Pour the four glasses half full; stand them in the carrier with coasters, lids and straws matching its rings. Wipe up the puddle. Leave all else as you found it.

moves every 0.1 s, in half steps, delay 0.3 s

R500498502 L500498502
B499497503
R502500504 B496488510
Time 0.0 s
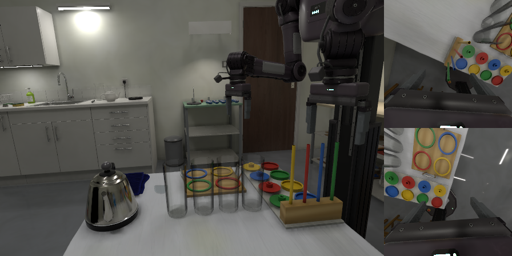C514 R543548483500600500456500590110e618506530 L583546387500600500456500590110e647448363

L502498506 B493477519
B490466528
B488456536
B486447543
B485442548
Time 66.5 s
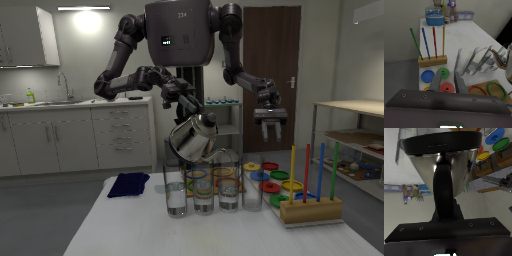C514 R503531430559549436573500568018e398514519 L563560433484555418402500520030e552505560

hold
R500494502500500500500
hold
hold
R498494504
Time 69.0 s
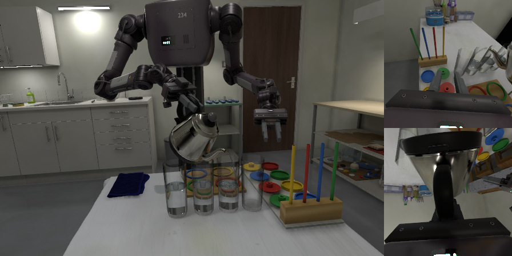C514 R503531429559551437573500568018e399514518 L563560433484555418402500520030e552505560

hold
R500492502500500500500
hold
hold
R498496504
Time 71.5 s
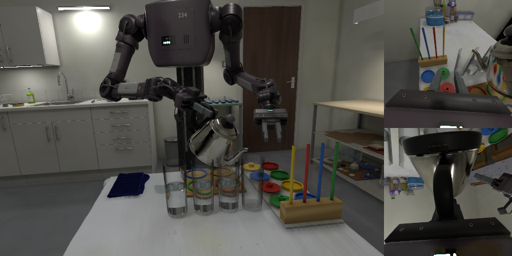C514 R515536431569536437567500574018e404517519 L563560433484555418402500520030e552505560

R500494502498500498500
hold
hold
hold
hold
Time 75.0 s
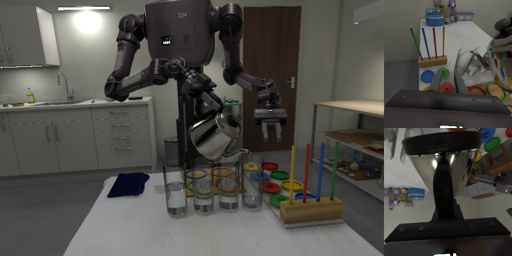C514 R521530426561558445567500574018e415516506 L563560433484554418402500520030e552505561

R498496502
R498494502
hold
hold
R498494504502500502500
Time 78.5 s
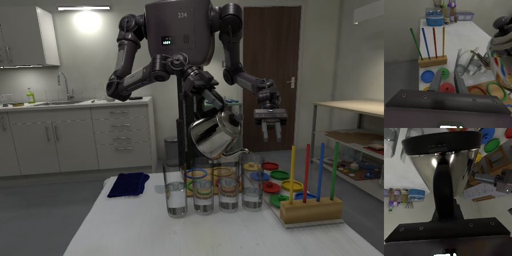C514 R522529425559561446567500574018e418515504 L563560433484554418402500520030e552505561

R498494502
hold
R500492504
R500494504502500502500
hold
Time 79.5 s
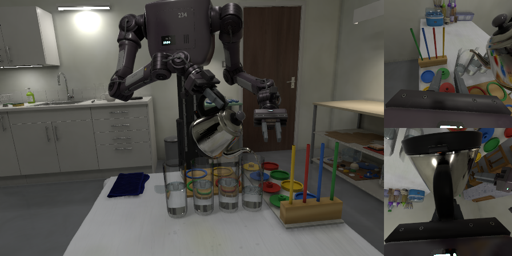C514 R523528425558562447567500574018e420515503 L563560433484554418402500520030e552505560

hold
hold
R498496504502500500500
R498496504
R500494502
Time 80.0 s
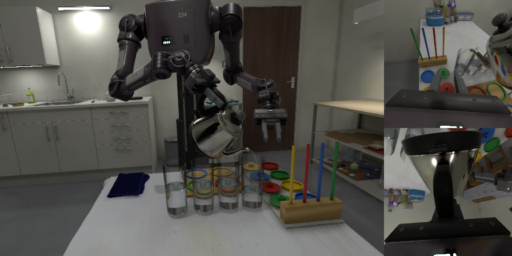C514 R523528424558562447567500574018e421515503 L563560433484554418402500520030e552505560

R500494502500500502500
hold
hold
hold
R498494504
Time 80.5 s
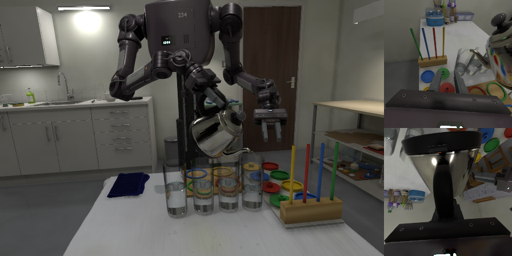C514 R523528424557563448567500574018e422515502 L563560433484554418402500520030e552505560

R500494502502500502500
hold
hold
hold
R498494504
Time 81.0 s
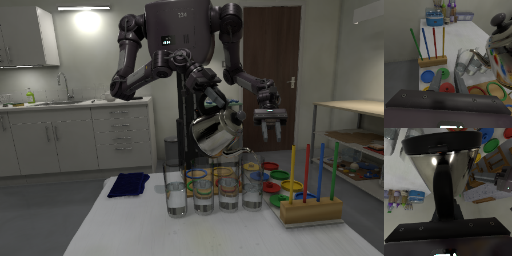C514 R523528424557564448567500574018e423515502 L563560433484554418402500520030e552505561

R498494502500500502500
hold
R500494502
R500494504502500500500
hold
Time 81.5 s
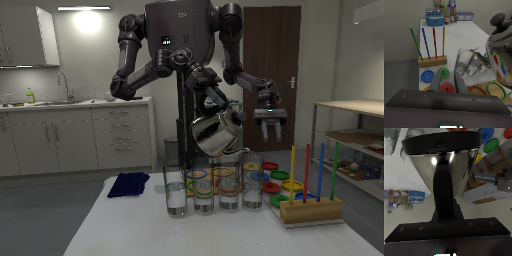C514 R524528424556565448567501574018e423515502 L563560433484554418402500520030e552505561

R498496502500500502500
R498496502500500502500
R498494502
hold
hold
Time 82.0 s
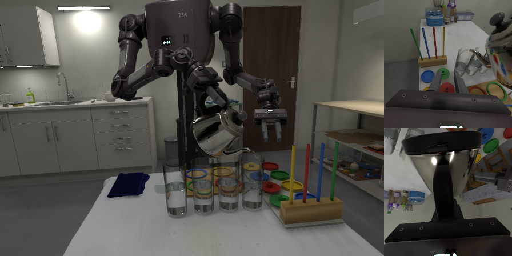C514 R524527423556565449567500574018e424515501 L563560433484554418402500520030e552505561

hold
hold
hold
hold
hold
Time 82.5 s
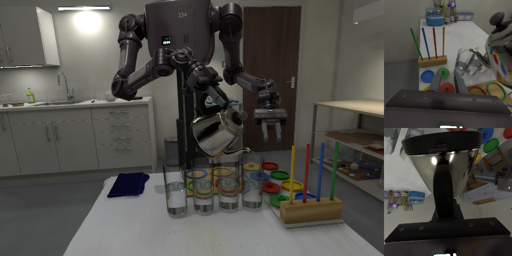C514 R524527423556565449567500574018e425515501 L563560433484554418402500520030e552505560

hold
hold
R498494502502500502500
R500494502
R502494502502500502500
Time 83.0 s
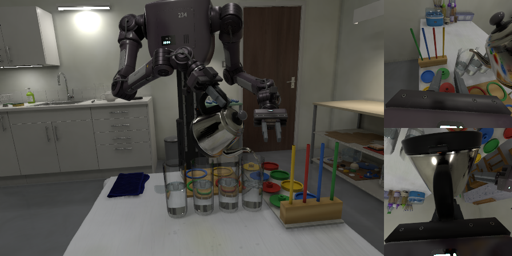C514 R524527423556565449567500574018e425515501 L563560433484554418402500520030e552505560

hold
R498494502500500502500
R498494502
R500494502502500502500
hold
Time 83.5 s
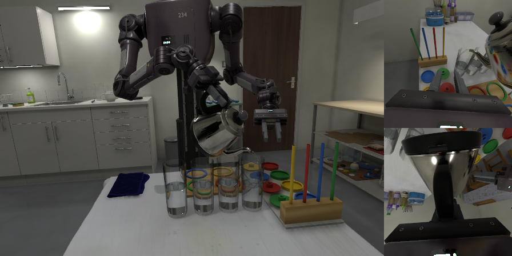C514 R525527423555567450567500574018e427514500 L563560433484554418402500519030e552505561

R498494502
hold
R492498507498500498500
R487502513494500494500
R483506517491500491500
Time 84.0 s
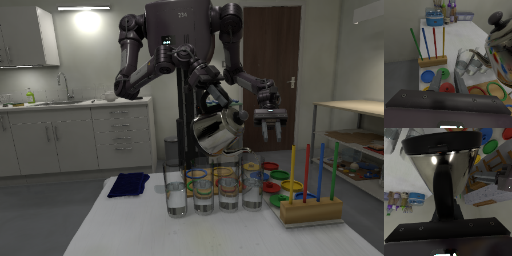C514 R525527423554568451567500574018e428514499 L563560433484554418402500520030e552505560

R483508519491500489500
R483508517491500489500
R483508517491500491500
R485508515491500491500
R489506513493500492500
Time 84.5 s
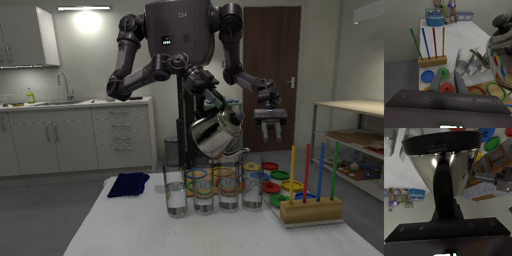C514 R522529425560559446567500574018e418515503 L563560433484554418402500520030e552505561

R493502509496500496500
hold
hold
hold
hold
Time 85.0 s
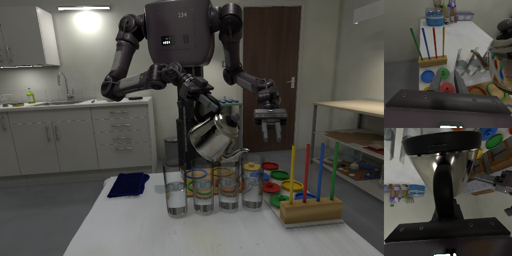C514 R519531428563552442567500574018e410515509 L563560433484554418402500520030e552505560

hold
hold
hold
hold
hold
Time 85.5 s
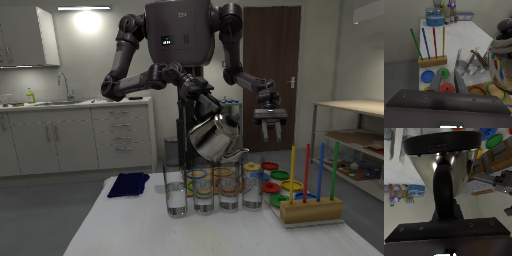C514 R519531428563552442567500574018e410515509 L563560433484554418402500520030e552505560

hold
hold
hold
hold
hold
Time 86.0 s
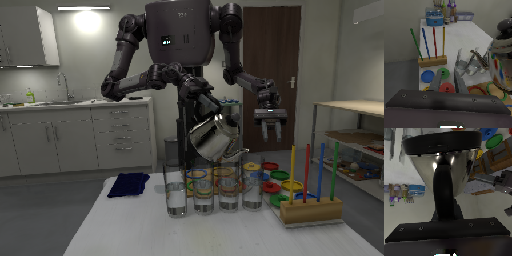C514 R519531428563552442567500574018e410515509 L563560433484554418402500520030e552505560

R464490535491500491500e459502543
R432486563483500481500e416496584
R415490576483500479500e402482597 L496496504500500500500
R415488568480500477500
R411500546481502479500 L500498502
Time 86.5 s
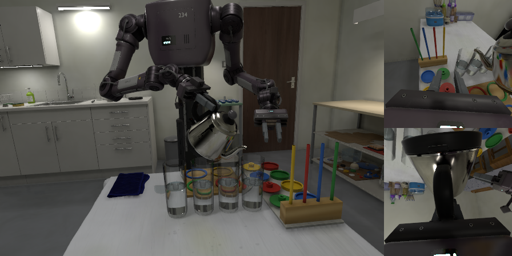C514 R515531432565546440567500574018e407516513 L563560432484555418402500520030e552505560

R407510522481502479500
R404518501481504479500
R401522491481504481500
R399524489481504481500
R401524489481506481500
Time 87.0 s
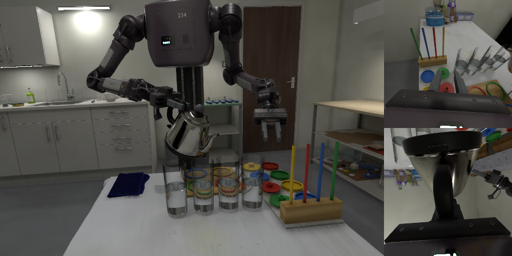C514 R490531445572520433568500573018e383506536 L563560433484555418402500519030e552505560

R403524487481508481500
R403524483481508481500
R408530472481514483500
R415536460481522485500
R428540449485528489500
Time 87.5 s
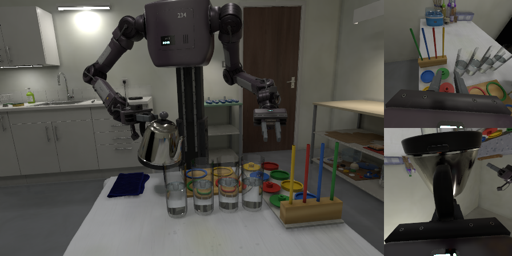C514 R465538441570497428572500570018e376500544 L563560433484555418402500520030e552505560

R442540440487532493500
R456538437489534493500
R462538437491536493500
R466542440492534495500
R470550448492530497500
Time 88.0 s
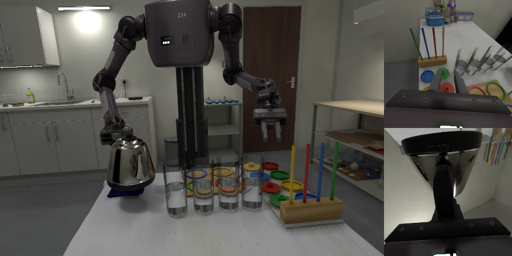C514 R441551427549478416587502550018e388509543 L563559433484555418402500520030e552505560

R482554465496520496500
R495550484
R500536496498502498500
R502522500
R502512502
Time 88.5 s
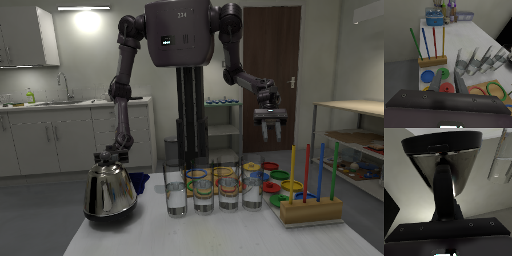C514 R432566414525473407597501526018e410521531 L563560433484555418402500519030e552505560

R500504502
R500502502
R500500502
hold
R500498500
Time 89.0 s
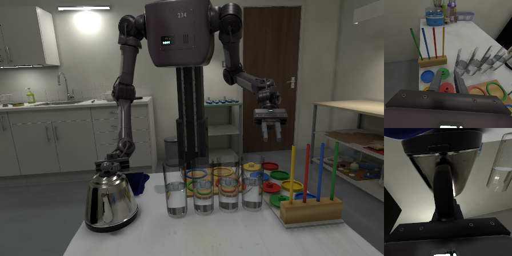C514 R432572414525473407597500526018e417521525 L563560433484555418402500519030e552505560

hold
hold
hold
R500500502498500500522
hold
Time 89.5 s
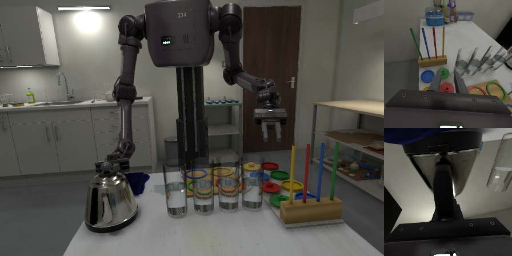C514 R432572414525472407597500526018e418521524 L563560433484555418402500520030e552505560

R502498500
hold
hold
hold
R497498512
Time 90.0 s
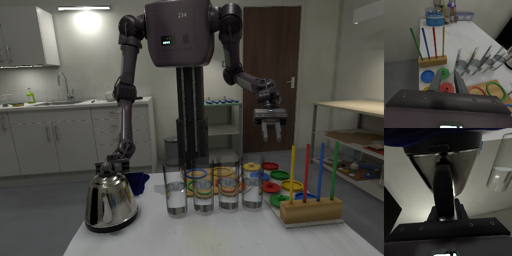C514 R432573414525471407597500526032e419522523 L563560433484555418402500520030e552505560

R489496537
R482496559
R481494569
R484494559
R492496531
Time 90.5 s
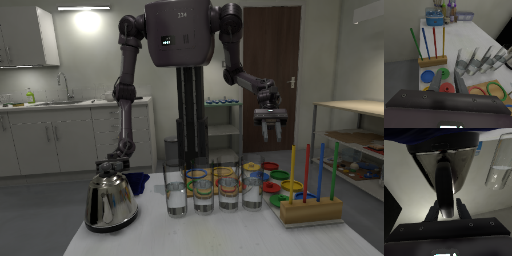C514 R431572419525471407597500526040e417522527 L563560433484555418402500520030e552505560

R499498508
hold
hold
hold
hold
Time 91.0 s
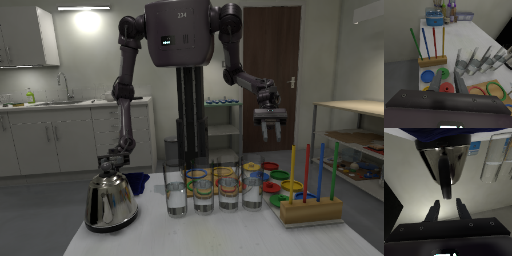C514 R429571429525471408597500526040e412521537 L563560433484555418402500519030e552505560

R500494502 L498494502
R500482502e500484504 L500482502e498484500
R500466502e500466504 L500466502e498466500
R500454502e498456504 L500454502e500458500
R500450502e492456507 L500452502e500458502
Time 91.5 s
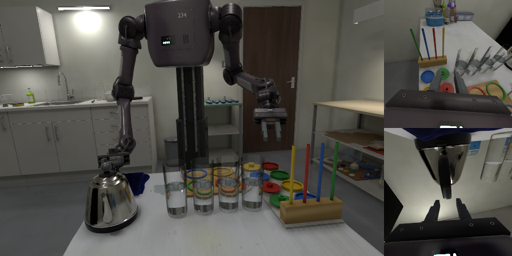C514 R429571429525471408597500526040e412521537 L563559433484555418402500520030e552505560

R500452502e494458504 L500454502e500458502
R500462502e504460496 L500462502e500460500
R500480502e511470489 L500478502e498470498
Le498488498
hold
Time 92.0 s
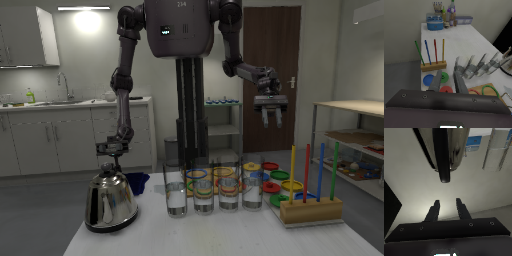C514 R429558429525471408597500526040e411510539 L563547433484555418402500519030e552495560

hold
hold
hold
hold
hold
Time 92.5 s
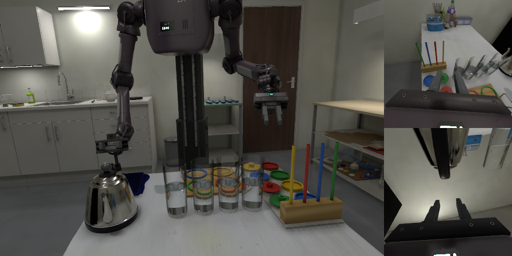C514 R429557429525471408597500526040e412507538 L563545433484555418402500520030e552491560

hold
hold
R495490512514496505500 L509518489512492501500
R492484527529492512500 L519536479526486502500
R493484537535490514500 L522540476532484504500
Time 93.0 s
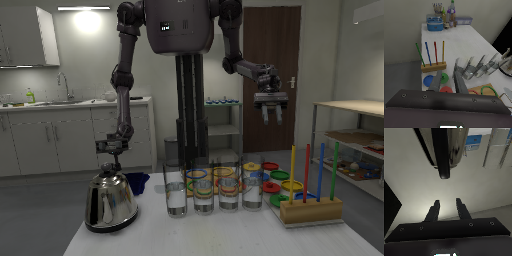C514 R429557429525471408597500526040e412507538 L563545433484555418402500519030e552491560

R495484536535490514500 L523542478532484504500
R497484536535490514500 L524542476532484502500
R496482534533490514500 L524542476532484502500
R494482534533492514500 L525540478530484504500
R495482536533492514500 L525540478530484504500
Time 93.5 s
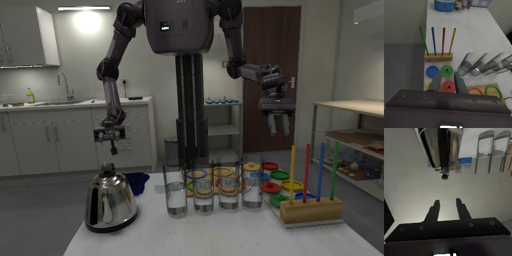C514 R427553436533501406594502533040e391496550 L568555427492573432400494506030e556497550

R495482538533490514500 L525540478532484502500
R493482539533490514500 L523538478532484502500
R491482537533490514500 L523538478532484504500
R492484535534494506500 L523538478530484504500
R498488522538516473500 L523538478530484502500
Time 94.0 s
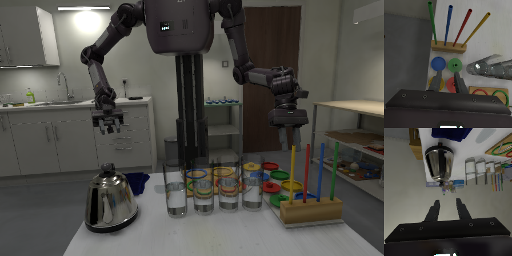C514 R426549445538532413591502541040e372476555 L574566421498589454401493490030e560504531

R501494508540540441500 L523538480532484502500
R500498502539552427500 L521546481532484504500
R500500502541554423500 L519554481528486504500
R502500502541554423500 L515566485520490503500
R500498502541556423500 L510568493512494499500
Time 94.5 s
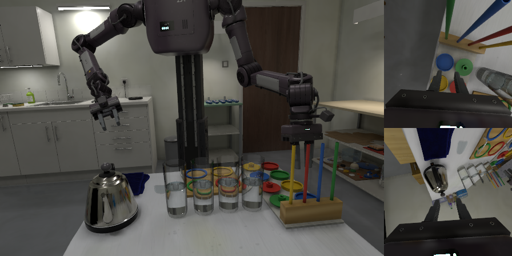C514 R424546452540553425591465523040e364462553 L580578413501599485404496471030e561506506

R500498502543556423500 L506544502506496500500
R500498502541554423500 L502514504
R500498504541554423500
R500498504543554423500
R500498500543556423500
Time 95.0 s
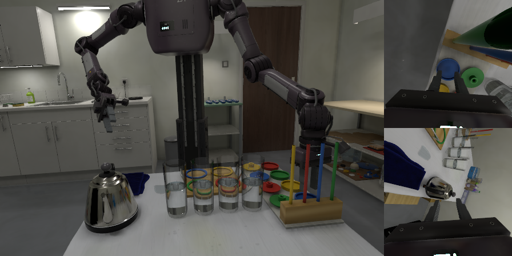C514 R424546451540553425539416461040e365465557 L583593410499600500407500464030e564501488

R500500500541556425500 L500500500
R500500502541554425500e522522523
R500498502539550429500
R500498504525532456500
hold
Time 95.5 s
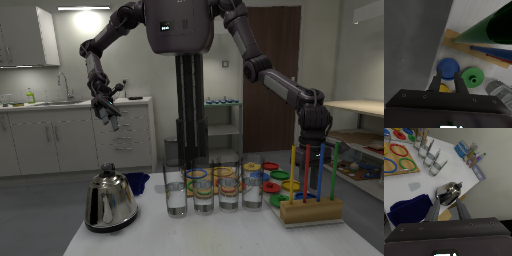C514 R424546451539553425453442434040e369468561 L583593410500600500407499464030e564501488

R500498502500500498500
hold
R500500502
R500500502500500500500
hold
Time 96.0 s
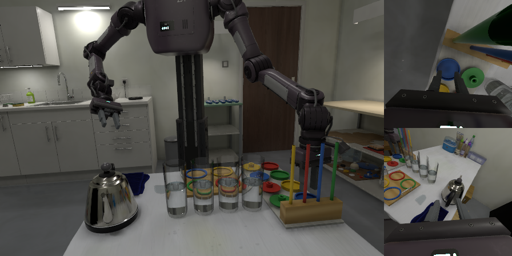C514 R424546452540553425428468439040e372470564 L583593410500600500407499464030e565501488

R500498502505508490500
R500498502519528461500
R500498502530540446500
R500500502520526465500
R500498502
